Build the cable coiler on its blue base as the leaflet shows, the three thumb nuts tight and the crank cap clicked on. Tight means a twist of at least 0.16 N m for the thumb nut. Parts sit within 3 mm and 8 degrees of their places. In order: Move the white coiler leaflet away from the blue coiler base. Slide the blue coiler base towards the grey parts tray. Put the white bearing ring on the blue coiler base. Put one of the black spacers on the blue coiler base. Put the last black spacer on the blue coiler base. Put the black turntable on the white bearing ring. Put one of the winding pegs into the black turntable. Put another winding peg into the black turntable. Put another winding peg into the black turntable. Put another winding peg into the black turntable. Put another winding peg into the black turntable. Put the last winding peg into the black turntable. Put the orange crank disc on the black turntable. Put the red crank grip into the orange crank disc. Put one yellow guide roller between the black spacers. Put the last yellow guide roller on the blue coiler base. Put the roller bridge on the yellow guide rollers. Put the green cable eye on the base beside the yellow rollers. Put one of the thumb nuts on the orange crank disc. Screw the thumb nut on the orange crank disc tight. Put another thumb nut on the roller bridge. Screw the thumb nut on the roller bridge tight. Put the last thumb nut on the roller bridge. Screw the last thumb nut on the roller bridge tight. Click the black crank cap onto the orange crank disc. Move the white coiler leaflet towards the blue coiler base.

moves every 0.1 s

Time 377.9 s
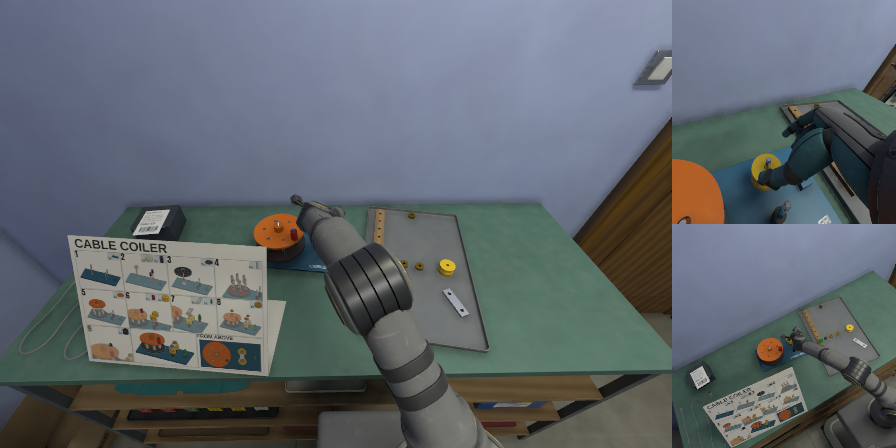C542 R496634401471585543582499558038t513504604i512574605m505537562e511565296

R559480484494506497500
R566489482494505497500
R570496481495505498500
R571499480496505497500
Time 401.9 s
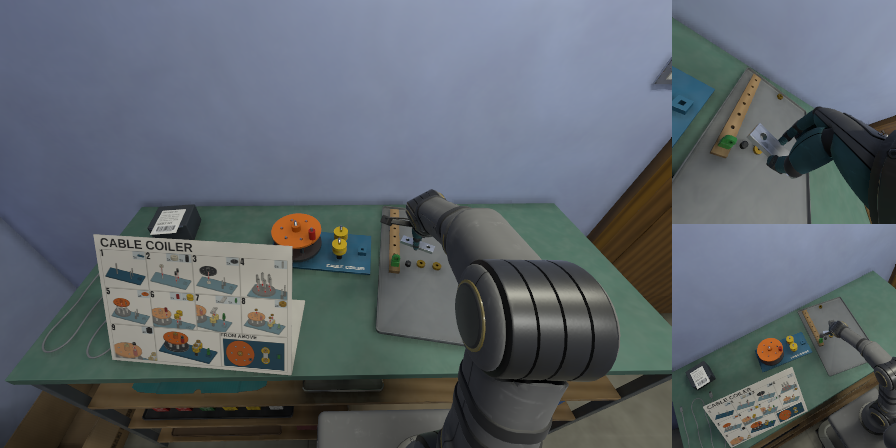C543 R553630375501600499548500587010t513524604i513556606m505538553e538551279

R458479522500474501500
R459481521500474501500
R462484520500474500500
R463486519501474500500
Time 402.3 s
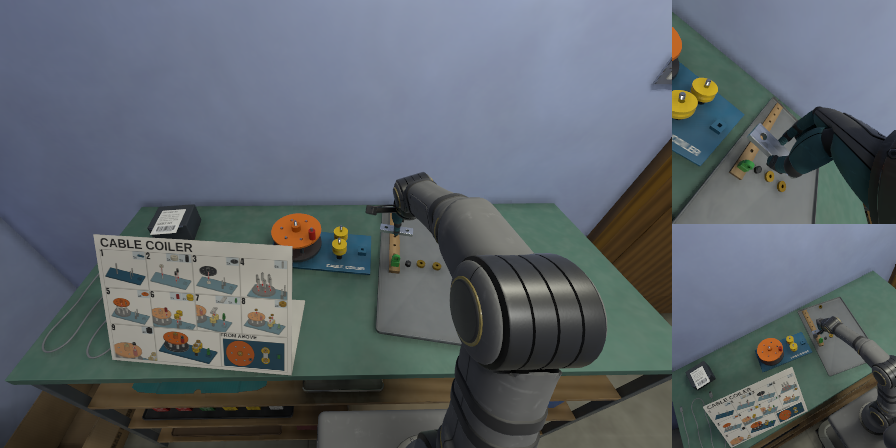C543 R540623382500600499523501597010t513524604i513556606m505538553e538552282

R465488518501474501500
R467490517501475501500
R468493516500475501500
R470495516500474500500
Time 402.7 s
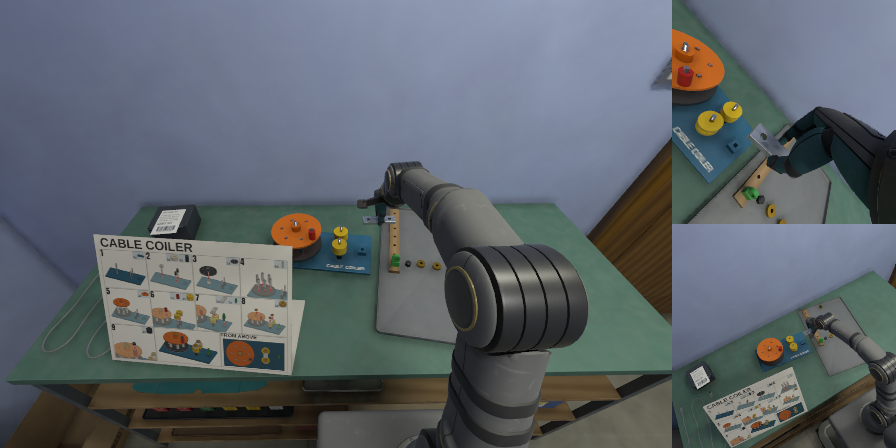C543 R529620387500600500496500600010t513524604i513556606m505538553e538554286

R472497515500474500500
R474499514501474500500
R475501513501475501500
R477503512500475501500
